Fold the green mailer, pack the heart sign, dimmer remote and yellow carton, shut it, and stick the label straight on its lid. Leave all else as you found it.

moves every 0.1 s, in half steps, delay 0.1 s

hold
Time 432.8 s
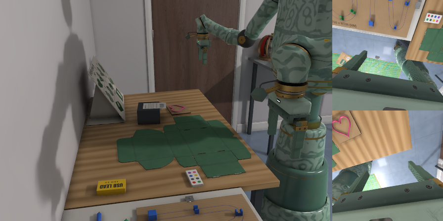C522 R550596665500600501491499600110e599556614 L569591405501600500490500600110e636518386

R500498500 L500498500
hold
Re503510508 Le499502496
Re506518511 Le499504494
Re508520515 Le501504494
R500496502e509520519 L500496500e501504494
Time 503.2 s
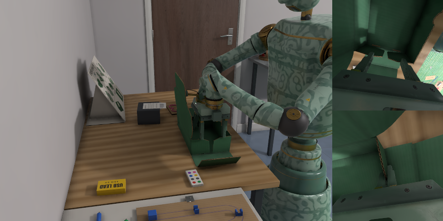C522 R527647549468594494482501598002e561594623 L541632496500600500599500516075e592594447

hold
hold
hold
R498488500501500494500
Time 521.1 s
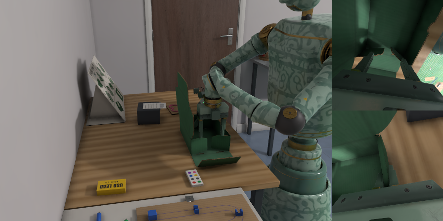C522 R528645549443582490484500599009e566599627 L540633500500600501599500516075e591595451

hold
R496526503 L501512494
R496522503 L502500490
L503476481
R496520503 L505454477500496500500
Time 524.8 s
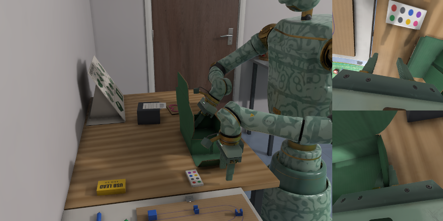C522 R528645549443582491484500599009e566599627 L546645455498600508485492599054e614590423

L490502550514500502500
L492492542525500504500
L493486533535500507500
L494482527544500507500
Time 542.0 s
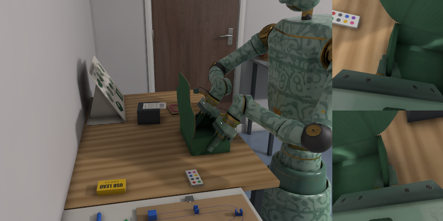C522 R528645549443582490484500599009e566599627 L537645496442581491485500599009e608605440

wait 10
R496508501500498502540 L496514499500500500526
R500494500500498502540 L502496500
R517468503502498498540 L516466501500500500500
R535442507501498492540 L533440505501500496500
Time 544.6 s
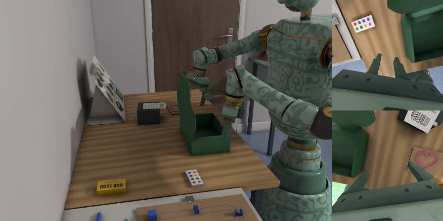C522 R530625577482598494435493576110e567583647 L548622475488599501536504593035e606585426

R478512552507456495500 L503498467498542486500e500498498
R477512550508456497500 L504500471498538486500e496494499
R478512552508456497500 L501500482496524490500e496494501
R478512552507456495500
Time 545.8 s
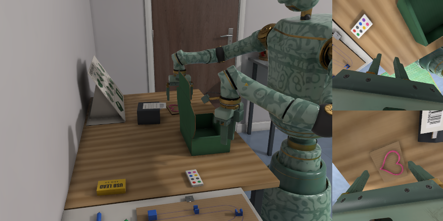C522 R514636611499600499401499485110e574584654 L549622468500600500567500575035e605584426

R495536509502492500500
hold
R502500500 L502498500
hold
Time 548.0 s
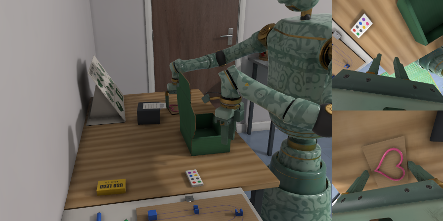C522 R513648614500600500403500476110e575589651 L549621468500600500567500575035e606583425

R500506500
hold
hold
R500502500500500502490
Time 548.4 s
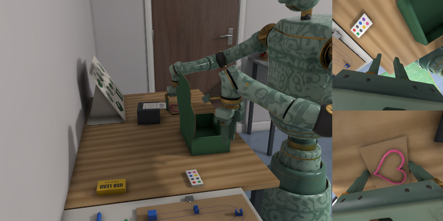C522 R513650613500600500403500476110e575590651 L549621467500600500567500575035e606583425

hold
hold
hold
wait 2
R502464500
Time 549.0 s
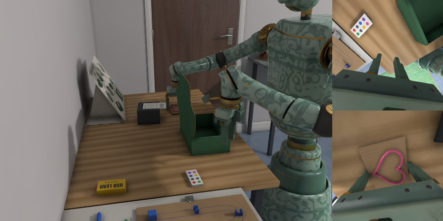C522 R513650613500600500403500476103e575590651 L549621467500600500567500575035e606584425

R505428493
R516418471500502500500
R528430445500506498500
R538450421500508498500
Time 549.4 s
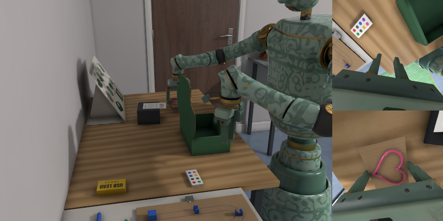C522 R515638611499600500403499477103e574585653 L549621468500600500567500575035e606583425

R546468406500508498500
R551474401500506498500e470502466
R551472399500506498500e467502459
R549474397500506500500
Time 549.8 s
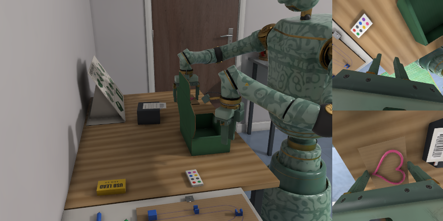C522 R524630592500600500402500482103e569583648 L549621467500600500567500575035e606584425

R546476396500504500500
R540482395498498498500
R534486393498492498500
R527490390500486500500
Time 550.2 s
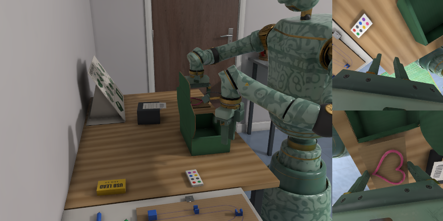C522 R534625569500600500401500484103e560582636 L549621467500600500567500575035e606583425

R521494387500482500500e470508401
R517498388498484500500
R515500388498492500500
R517502388498510500500
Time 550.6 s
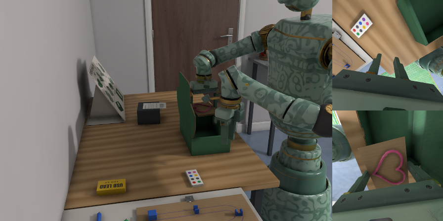C522 R539624544500600501404500473103e553582614 L549621467500600500567500575035e606583425

R518502394498522500500e499498401
R510500436498518502500
hold
R500500502
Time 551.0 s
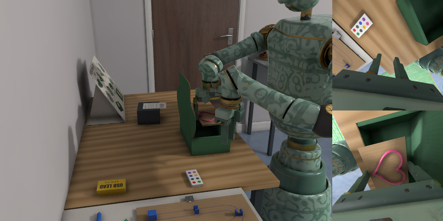C522 R543624523500600501402500483103e552581595 L549622467500600500567500575035e606584425

R500500502
hold
hold
hold
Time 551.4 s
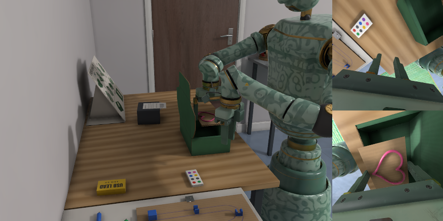C522 R543624523500600500401500483103e552581595 L549621467500600500567500575035e606584425

hold
hold
R494504485
R485508468
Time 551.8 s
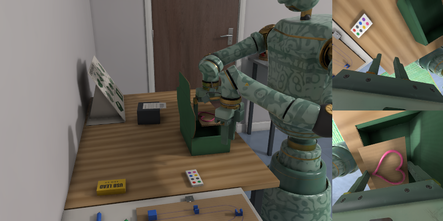C522 R542624523500600500401500483103e552581595 L549621467500600500567500575035e606584425

R482508460500502500500
R482512464500502500500
R489526479
R497542494
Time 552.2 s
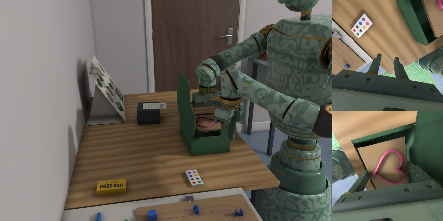C522 R539627515501600501401501484103e554582586 L549621467500600500567500575035e606584425

R500554500
R502560502
R502562502
R500560502
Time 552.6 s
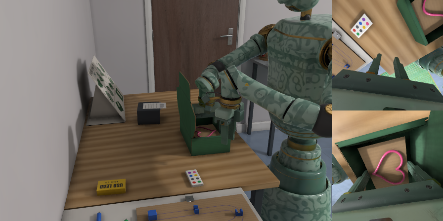C522 R538640515501600500401501484103e557589585 L549621467500600500567500575035e606584425

R500546500e517530495
R500530500
R502514500
hold
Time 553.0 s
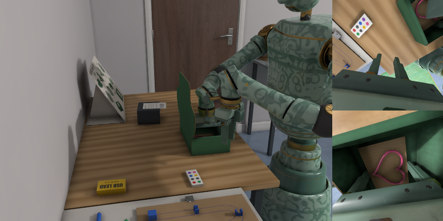C522 R538649515500600500401500484103e560595584 L549621467500600500567500575035e605584425

hold
R500502502500500500510
hold
hold
hold
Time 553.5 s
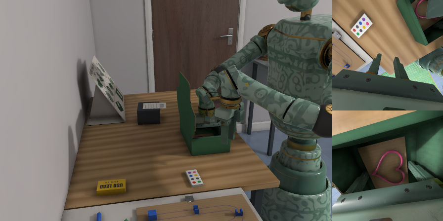C522 R538649515500600500401500484110e561595584 L549621467500600500567500575035e606584425

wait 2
R502462500 L472506488500518500540
R502420500 L443514474500536502540
R500404500 L435520470500540502540
R505408503 L435524470500542500539
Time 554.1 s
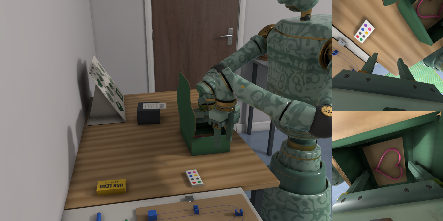C522 R538641515500600500401500484110e558591585 L543623465500600500576500565071e603586428

R518422526500508498500 L437526471498542500500e470528551
R528442552500516498500 L437530471498542502500
R516466578502522500500 L439536473498540502500
R495484598502530500500 L446542476498536502500
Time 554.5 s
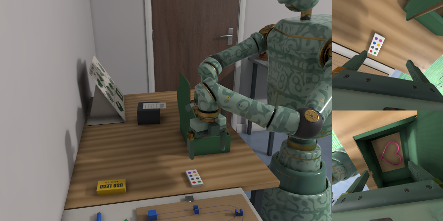C522 R542624521500600499400500490110e552582592 L529629458501600501592499538110e596591439

R484490606500534498500e498490602 L463554484498524502500
R484492608500534498500e506492602 L482558491498512502500
R485492610502532498500e511488599 L495538497
R484492608502532498500e519486598 L500512498
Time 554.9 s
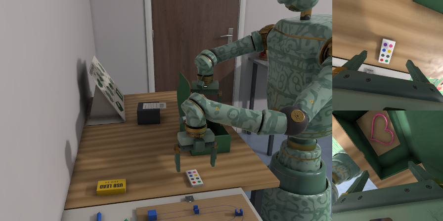C522 R539622543500600499401500514110e552579614 L520640455501600501598499520110e592593447

R484492608502534500500e527486595 L500500500
R484492608500534500500
R484492608500534500500
R485494599502530500500
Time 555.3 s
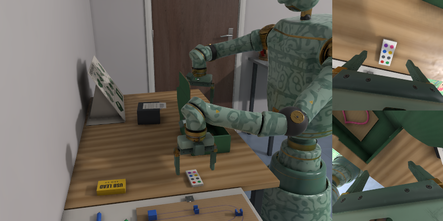C522 R535621566500600499408500538110e557576635 L520642454500600500598500519110e592594447

R491496560502518500500
R497498521
hold
hold
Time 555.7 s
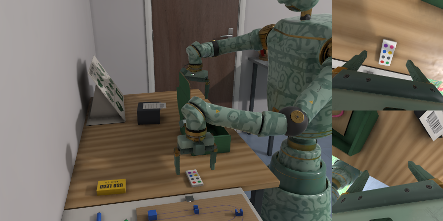C522 R533620580500600500414500551110e563574646 L520642455500600500598500520110e592594447

R502498500
hold
hold
L500498500
hold
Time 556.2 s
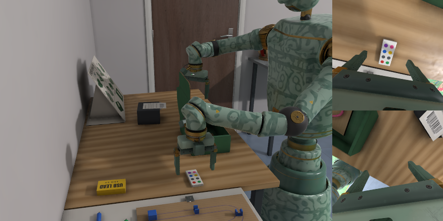C522 R533620580500600500414500551110e563573646 L520642454500600500598500520110e592594447

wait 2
L498504502500502500493
L497512505
L498520502500500502493
L500524500
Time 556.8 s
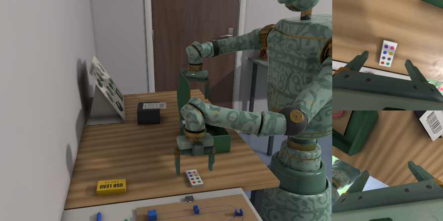C522 R533620580500600500414500551110e563573646 L520643455500600500598500519103e591594448

L502526500500500500493
L502524500
L500514500498500500493
hold
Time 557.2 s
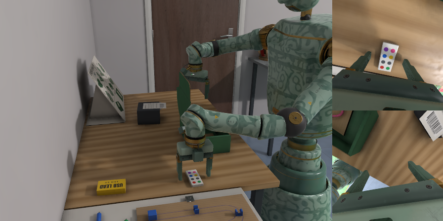C522 R533620580500600500414500551110e563573646 L520649455500600500598500519089e592596449

L502500500500500500493
hold
L500498500500500500495
hold
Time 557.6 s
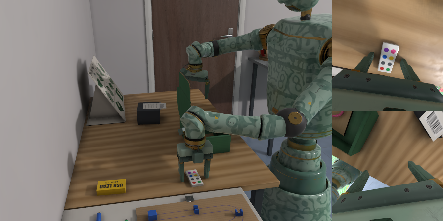C522 R533620580500600500414500551110e563573646 L520650455500600500598500519075e592596450

L500498502500500500466
hold
hold
hold
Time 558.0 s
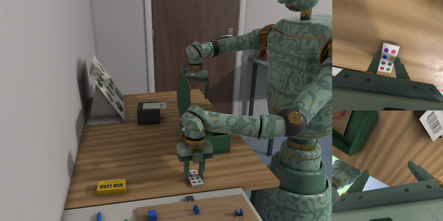C522 R533620580500600500414500551110e563573646 L519650455500600500598500519039e592596450

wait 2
L502462500
L506426501
L526418508
L549426515500502500500
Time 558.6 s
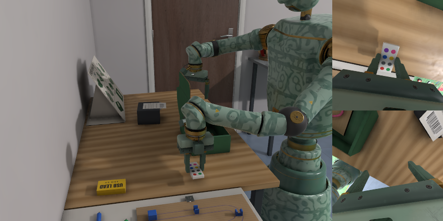C522 R533620580500600500414500551110e563573646 L520640456500600500598500519039e592594448

L574440523
L592454530
L594462544502502498500
L585468562
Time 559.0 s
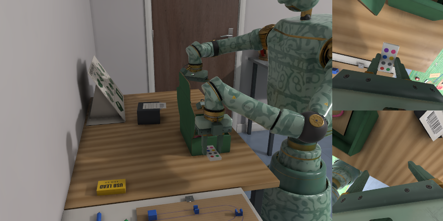C522 R533620580500600500414500551110e563573646 L537627461498600499598502518039e600594436

L559478582501502496500
L532488598
L507496608502502498500e452498544
L493500612e445506563
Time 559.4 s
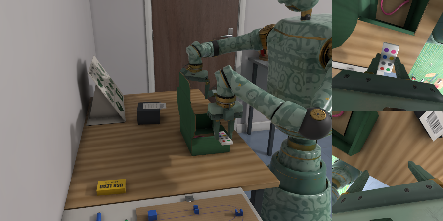C522 R533620580500600500414500551110e563573646 L547623480499600500599501517039e601589433

L489502611500502500500e446504569
L489502609500502500500e449502575
L489504609e456502580
L490502603e464502579
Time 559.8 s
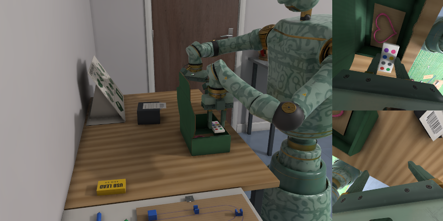C522 R533620580500600500414500551110e562573646 L545624505500600500599500515039e588590448

L494500564
hold
hold
hold
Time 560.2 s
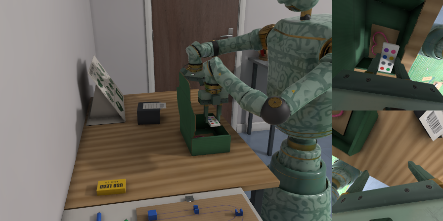C522 R533620580500600500414500551110e563573646 L543624516500600500599500515039e583590459

L500500500500502500500
hold
hold
L502498500
hold
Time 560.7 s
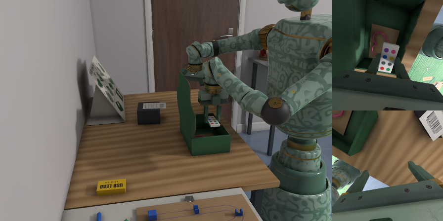C522 R533620580500600500414500551110e563573646 L543625516500600500599500514039e583590459

hold
L477508497
L457520495
L469532499
L490542500
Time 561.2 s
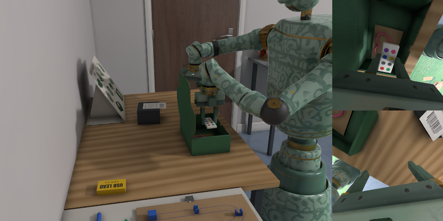C522 R533620580500600500414500551110e563573646 L539627515501600500599499514039e583591462

L500546500
L502546500
L502544500e521534515
L500542500
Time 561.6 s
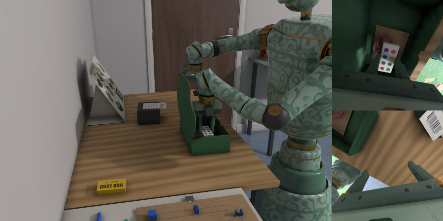C522 R533620580500600500414500551110e563573646 L537637515500600500599500514039e587598465

L502536500
L502528500
L500514500
hold
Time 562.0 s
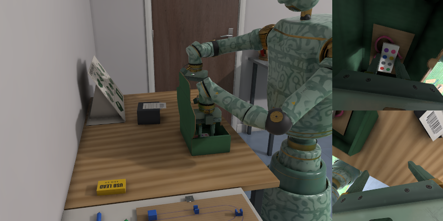C522 R533620580500600500414500551110e563573646 L537645515500600500599500514039e590603467

hold
L502498500500500500513
hold
hold
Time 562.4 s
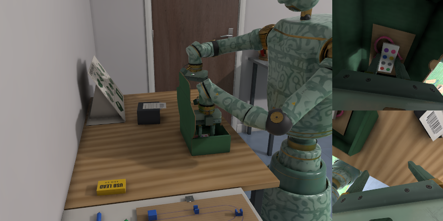C522 R533620580500600500414500551110e563573646 L537645515500600500599500514051e590603467

hold
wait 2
L500468500500500500540
L500436500500500500540
L502424500500500500528
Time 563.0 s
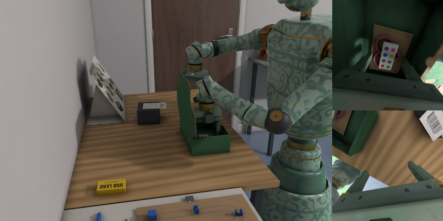C522 R533620580500600500414500551110e563573646 L537640515500600500599500514092e589602467

L506426497
L526430484500498500500e480442448
L547440462e496444424
L548454430500496498500e517458414
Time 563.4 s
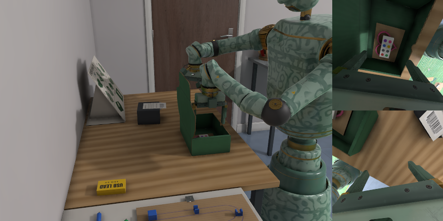C522 R533620580500600500414500551110e563573646 L541625513499600500599501515110e584591459

L536466407500494498500
L528470396502494498500
L522472393502494498500
L504476394e545484438
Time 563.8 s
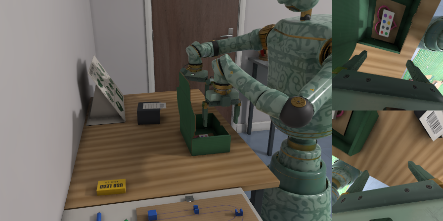C522 R533620580500600500414500551110e563573646 L548617492499600501598500519110e590583440

L478484400498498498500e535494462
L443498420e507502495
L416508440500500500500e481504521
L402516453500502500500e464502540
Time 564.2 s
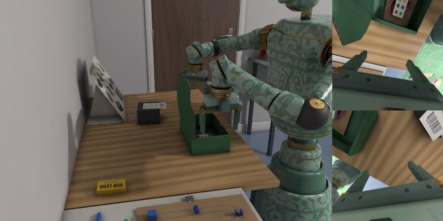C522 R533620580500600500414500551110e563573646 L540615473500600500598500520110e597581432

L395518462498502502500e452502556
L393518466498504502500e447500573
L402518469
L442512481498502502500
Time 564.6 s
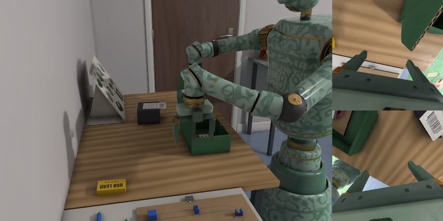C522 R533620580500600500414500551110e562574646 L517619464501600501598499518110e587581444

hold
hold
hold
hold
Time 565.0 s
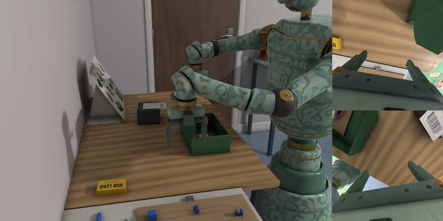C522 R533620580500600500414500551110e563573646 L513620463500600500598500518110e582579450

hold
L502500500
R500498498 L504500497 B500500499
R499500496 L504500497500498500500 B501501497
R499500496 L505498495 B501502496
